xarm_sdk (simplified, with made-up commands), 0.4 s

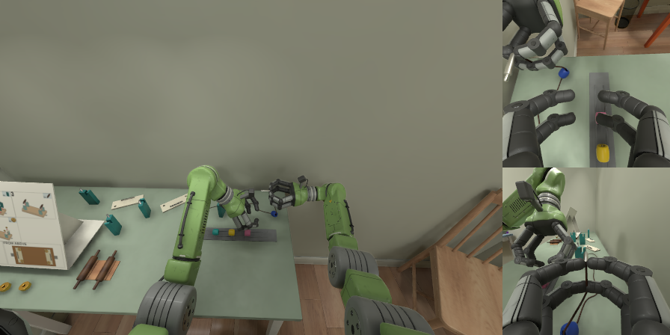R 610 -48 102, -1 100 -4, 100 1 0, 1, tips 18 -8 131, 18 9 131, -18 5 130, -18 -5 130. L 520 4 77, 6 -59 -80, -100 1 -8, 29, tips 18 22 131, 18 -23 131, -18 -23 131, -18 22 131. Base. Camera 119 2 665, 76 2 -65, 3 -100 0
right.set_servo_cartesian([610.4, -48.3, 101.6, -176.3, -87.9, 87.1])
right.set_gripper_position(9)
right.move_thumb(17.9, -8.5, 130.6)
right.move_index(18.4, 8.8, 130.6)
right.move_middle(-18.4, 5.0, 129.6)
right.move_ring(-18.4, -5.3, 130.0)
left.set_servo_cartesian([519.7, 3.5, 77.2, -174.1, -36.1, -94.2])
left.set_gripper_position(197)
left.move_thumb(18.4, 22.4, 130.8)
left.move_index(18.4, -22.8, 130.8)
left.move_middle(-18.4, -22.6, 130.7)
left.move_ring(-18.4, 22.2, 130.6)
base.move(0.0, 0.0, 0.0)

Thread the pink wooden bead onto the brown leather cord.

right.set_servo_cartesian([610.5, -48.6, 101.6, -176.5, -87.9, 87.2])
right.set_gripper_position(0)
right.move_thumb(18.1, -1.0, 125.5)
right.move_index(18.4, -4.1, 122.5)
right.move_middle(-18.4, -6.3, 122.8)
right.move_ring(-18.4, 6.1, 123.0)
left.set_servo_cartesian([493.5, 6.3, 53.1, -179.2, -46.4, -93.8])
left.set_gripper_position(196)
left.move_thumb(18.4, 22.7, 130.8)
left.move_index(18.4, -23.0, 130.8)
left.move_middle(-18.4, -22.7, 130.6)
left.move_ring(-18.4, 22.1, 130.5)
